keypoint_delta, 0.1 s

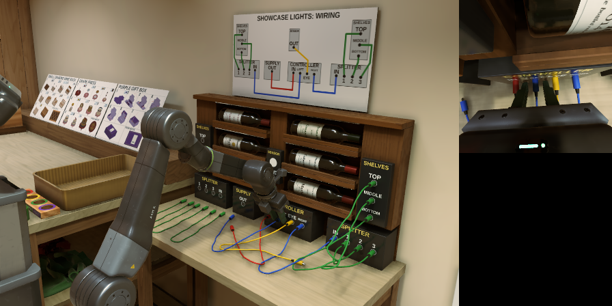R 179 575 1287, 37 85 38, 72 0 -69, 30. Base. Camera 1414, 0 26 97, 100 -1 0

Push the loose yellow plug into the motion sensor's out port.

R499495499 B500500500
